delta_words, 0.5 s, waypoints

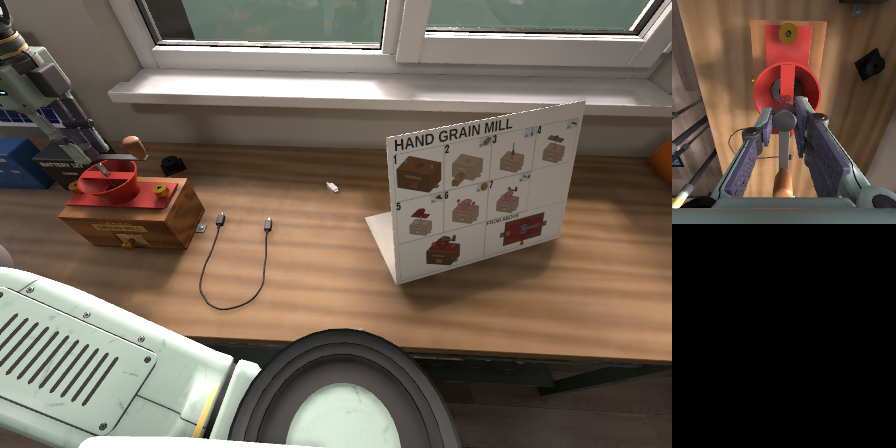R -447 305 406, 1 100 -1, 3 1 100, 24. Base. Camera 1342, 0 79 61, 100 0 0

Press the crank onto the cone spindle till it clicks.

R left 2 down 13 away 2 cw 1 tipleft 1 close 13 B500501500
